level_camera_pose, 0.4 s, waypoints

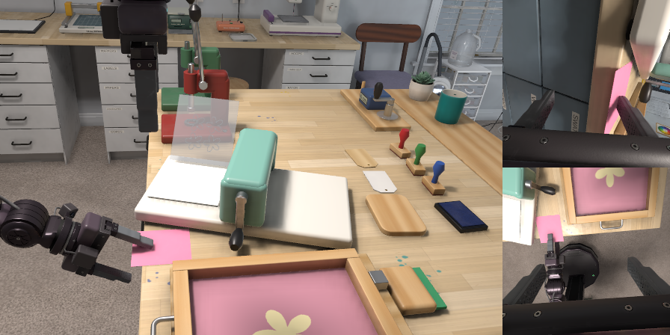R -111 212 508, 0 100 0, 17 0 -99, 110. L -186 605 649, 86 49 15, 48 -87 9, 85. Camera 1475, 3 51 86, 100 -6 0
R472553377500600500517500401110 L454651412586549515548413509085

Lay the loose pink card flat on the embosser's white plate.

L451650409586549515548413509084
